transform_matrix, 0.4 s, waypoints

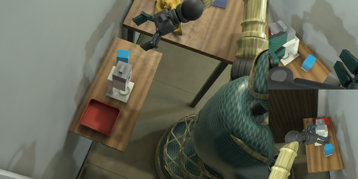R 562 -152 271, 72 48 -51, 57 -82 4, 112. Camera 402 462 1193, 9 -38 -92, -93 -35 5
matrix: 0.401 0.573 0.715 0.562 0.320 -0.819 0.476 -0.152 0.858 0.038 -0.512 0.271; gripper: 0.112

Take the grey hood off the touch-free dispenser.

matrix: 0.742 0.244 0.624 0.566 0.193 -0.970 0.150 -0.079 0.642 0.010 -0.767 0.298
